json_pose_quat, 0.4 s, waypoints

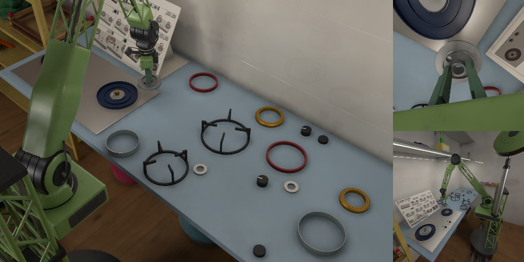R 695 176 949, 0 0 -100, 75 66 0, 30. Base. Camera -315 -913 2077, 55 45 -70, 64 -77 0
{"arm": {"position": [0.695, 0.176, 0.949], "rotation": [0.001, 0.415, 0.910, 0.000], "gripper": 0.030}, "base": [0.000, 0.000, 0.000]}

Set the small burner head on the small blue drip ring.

{"arm": {"gripper": 0.000}, "base": [0.002, 0.024, 0.136]}
